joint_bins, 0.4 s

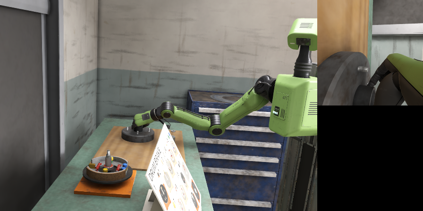R joints 25 36 85 -60 -27, 611 -525 888, 12 -77 -62, 99 15 1, 33, tips 9 6 124, 16 63 125, 7 45 63, -10 43 56. Torso joints 635. Base. Camera 972 1011 1380, -29 -93 -22, -96 28 6

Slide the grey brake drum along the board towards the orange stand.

136 125 122 119 131 48 129 128 128 129 129 128 128 128 128 128 128 128 128 128 128 128
